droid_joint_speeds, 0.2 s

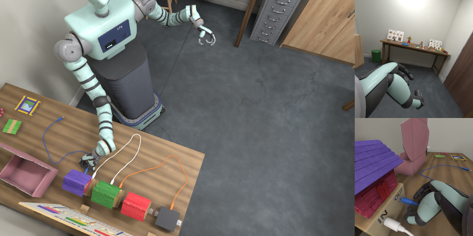R joints 42 6 38 78 -25 -114 171, 490 -537 32, 38 -58 -72, -89 -45 -10, 13, tips 15 22 91, 14 57 92, 5 37 62. L joints -2 31 36 139 74 -86 95, 420 377 201, 60 -60 -53, -71 -71 1, 17, tips 14 -19 90, 14 -60 92, 5 -37 63. Torso joints 223. Base. Camera 948 -325 1210, -28 26 -92, 67 74 0

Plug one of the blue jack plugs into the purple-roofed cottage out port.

[-0.02, -0.03, 0.00, 0.05, -0.01, -0.01, -0.01, 0.87, 0.000, 0.005, -0.002, 0.001, -0.005, -0.002, 0.000, -0.006, 0.000, 0.00, 0.00, 0.00, 0.00, 0.00, 0.00, 0.00, 0.79, 0.000, 0.000, 0.000, 0.000, 0.000, 0.000, 0.000, 0.000, 0.000, 0.000, 0.000, 0.000, 0.00]
